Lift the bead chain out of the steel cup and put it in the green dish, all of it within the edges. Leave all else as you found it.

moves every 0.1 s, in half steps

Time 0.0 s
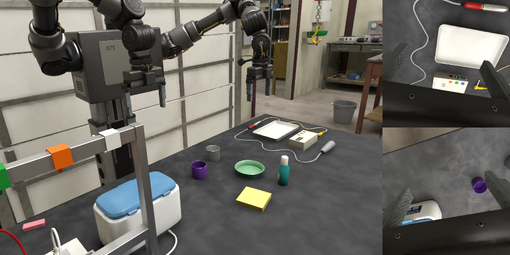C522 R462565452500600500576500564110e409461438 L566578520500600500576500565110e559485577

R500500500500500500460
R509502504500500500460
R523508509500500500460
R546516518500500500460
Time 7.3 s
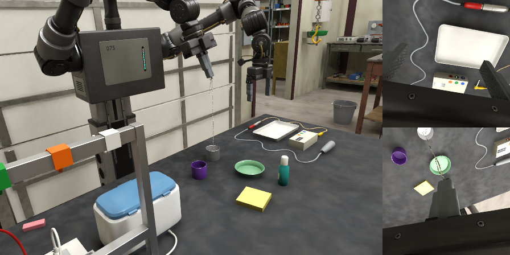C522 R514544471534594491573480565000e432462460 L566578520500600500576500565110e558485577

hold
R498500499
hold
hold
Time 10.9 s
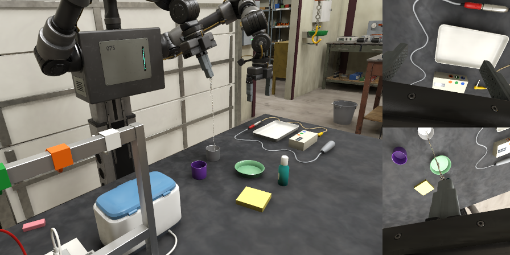C522 R514544471533594491573480565000e432462460 L566578520500600500576500565110e558485577

hold
hold
hold
hold
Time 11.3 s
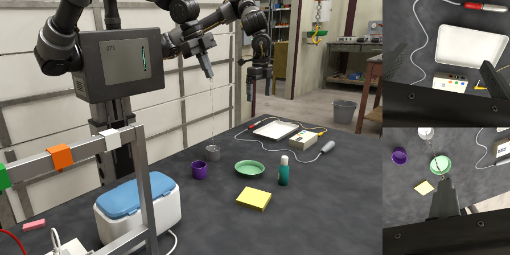C522 R514544471533594491573480565000e432462460 L566578520500600500576500565110e558485577

hold
hold
hold
hold
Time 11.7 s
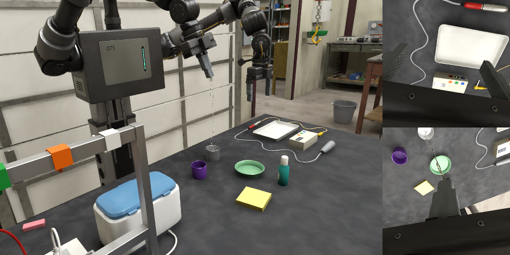C522 R514544471533594491573480565000e432462460 L566578520500600500576500565110e558485577

hold
hold
hold
hold
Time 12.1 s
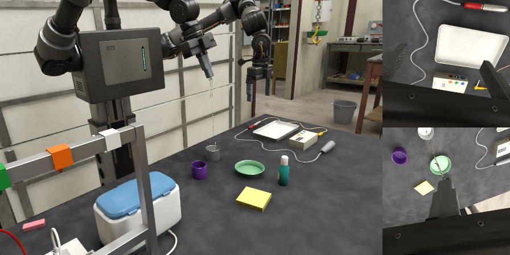C522 R514544471533594491573480565000e432462460 L566578520500600500576500565110e558485577

hold
hold
hold
hold
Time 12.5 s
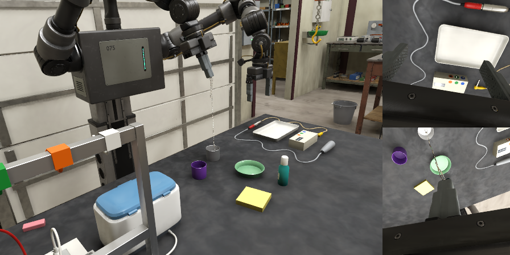C522 R514544471533594491573480565000e432462460 L566578520500600500576500565110e558485577

hold
R500486500501500496500
R500468500499500492500
R498438499496500485500
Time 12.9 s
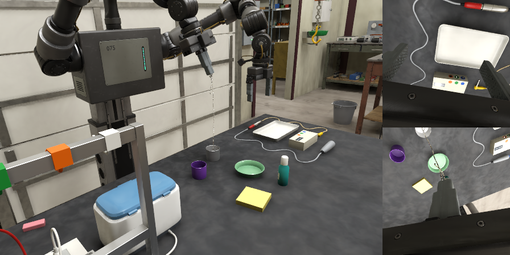C522 R514540471537593490572478565000e430460459 L567578520500600500576500565110e558485577

R497414500495500479500
R497394500493500475500
R498392499493500475500
R505408494495500479500
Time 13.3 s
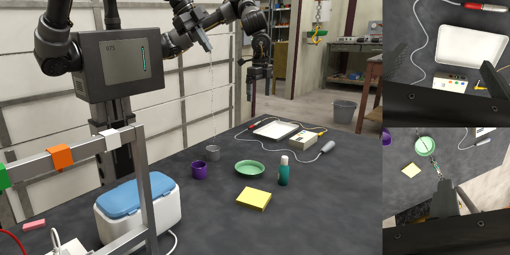C522 R514520471551585486568470567000e420452460 L566577520500600500576500565110e558485577

R514432488496500485500
R526462477497500490500
R536484467
R545498458
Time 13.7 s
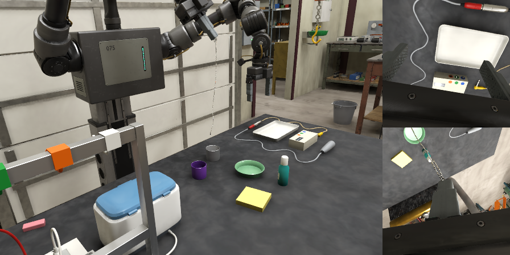C522 R519513466556582485566467567000e418451461 L566578520500600500576500565110e558485577

R552500451
R557500448e539520511
R557500448e541520515
R556498449e542520520
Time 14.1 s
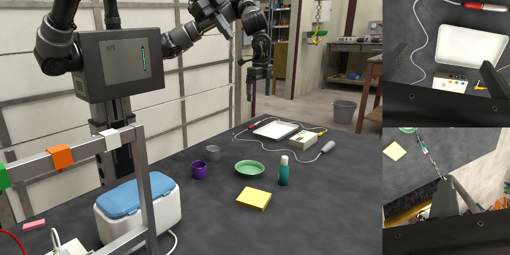C522 R530513456555582485566467567000e426455462 L566578520500600500576500565110e558485577

R555500451e542524520
R551504453e540526519
R544514460e538528512
R532534469
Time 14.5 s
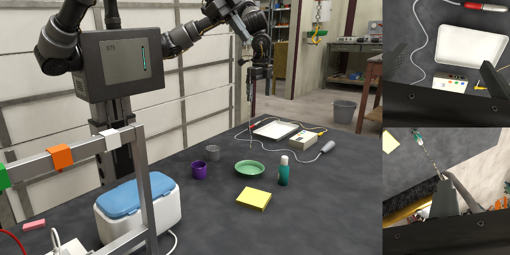C522 R540515447555582485566467567000e434460466 L567578520500600500576500565110e559485577

R522556479
R513582489
R504600495
R500614497
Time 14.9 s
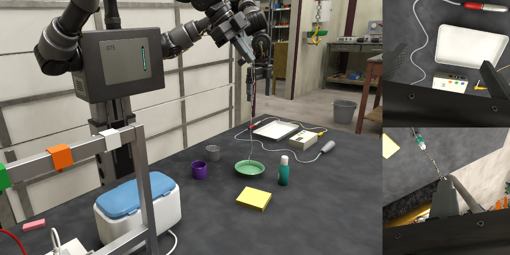C522 R542532445556582485566467567000e439467462 L566578520500600500576500565110e559485577

R500618500
R500620500
R499620502
R499620502e523564468
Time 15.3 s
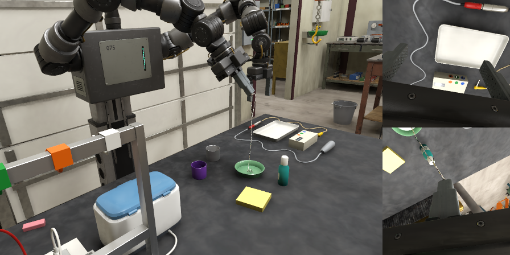C522 R542553445556582485566467567000e443476456 L567578520500600500576500565110e559485577

R499620502
R498620499
R500618500
R500620500
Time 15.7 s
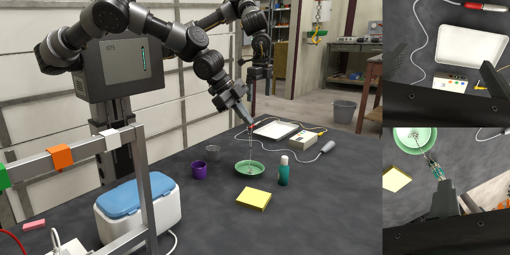C522 R542579445556582485567467567000e448490451 L566578520500600500576500565110e559485577

R500620503
R500620500e526580499
R498616499e525578506
R498602499e520568510
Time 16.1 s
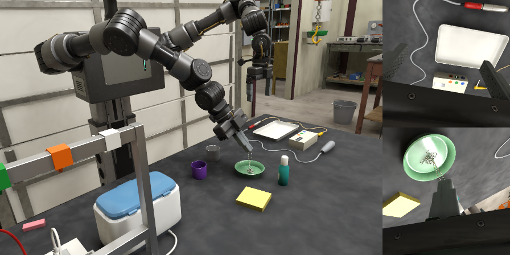C522 R542603445556582485566467567000e453506451 L567578520500600500576500565110e559485577

R499584502
R499556502
R499534502
R498514499
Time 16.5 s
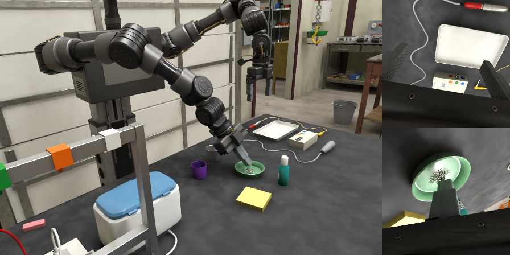C522 R542613445556582485566467567000e455515452 L567578520500600500576500565110e558485577

hold
hold
hold
hold
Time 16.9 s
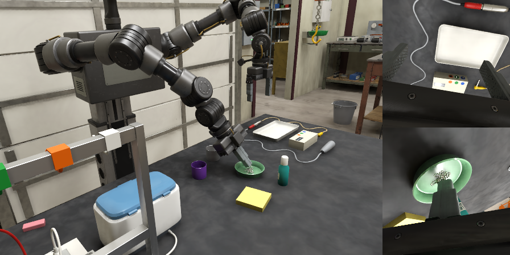C522 R542614445556582485566467567000e455516452 L567578520500600500576500565110e558485577

hold
R500498500
hold
hold
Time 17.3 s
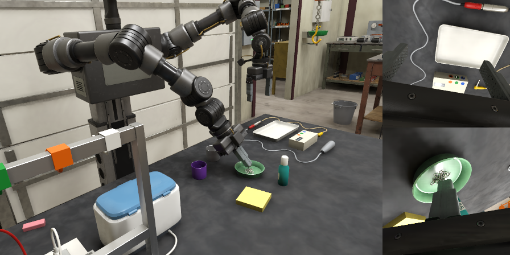C522 R542613445556582485566467567000e455516452 L566578520500600500576500565110e558485577

hold
R500500500500498500516
hold
R500500500500500500500
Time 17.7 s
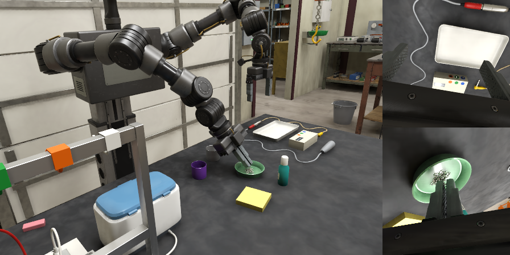C522 R542613445556582486566467568010e455516452 L566578520500600500576500565110e558485577

hold
hold
hold
R500496500500500500514
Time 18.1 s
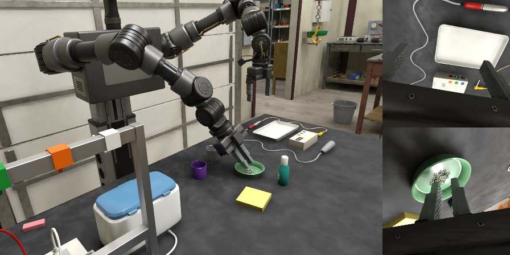C522 R543613445556582485566467567023e455516452 L567578520500600500576500565110e558485577

R500484500
R498464499500500500530
R498432499
R498406499
